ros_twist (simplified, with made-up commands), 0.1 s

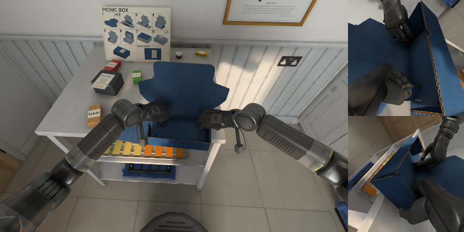R 484 -124 895, 46 -5 -89, 11 99 0, 15, tips 15 32 124, 21 62 126, 4 62 125, -12 63 121, -28 64 109. L 504 85 909, 44 10 -89, -40 91 -9, 0, tips 14 -39 124, 22 -52 125, 5 -52 126, -12 -53 122, -29 -45 107. Base. Head 3 51. Camera 65 3 1474, 63 3 -78, 5 -100 0

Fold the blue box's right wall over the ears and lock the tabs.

right_twist: {linear: {x: 0.007, y: -0.010, z: 0.003}, angular: {x: -0.07, y: -0.64, z: 0.00}}
right_gripper: {position: 0.016}
right_thumb: {thumb_x: 0.000, thumb_y: 0.000, thumb_z: 0.000}
right_index: {index_x: 0.000, index_y: 0.000, index_z: 0.000}
right_middle: {middle_x: 0.000, middle_y: 0.000, middle_z: 0.000}
right_ring: {ring_x: 0.000, ring_y: 0.000, ring_z: 0.000}
right_little: {little_x: 0.000, little_y: 0.000, little_z: 0.000}
left_twist: {linear: {x: 0.000, y: 0.000, z: 0.000}, angular: {x: 0.00, y: 0.00, z: 0.00}}
left_gripper: {position: 0.000}
left_thumb: {thumb_x: 0.000, thumb_y: 0.000, thumb_z: 0.000}
left_index: {index_x: 0.000, index_y: 0.000, index_z: 0.000}
left_middle: {middle_x: 0.000, middle_y: 0.000, middle_z: 0.000}
left_ring: {ring_x: 0.000, ring_y: 0.000, ring_z: 0.000}
left_little: {little_x: 0.000, little_y: 0.000, little_z: 0.000}
cmd_vel: {linear: {x: 0.000, y: 0.000}, angular: {z: 0.00}}
head: {pan: 0.00, tilt: 0.00}
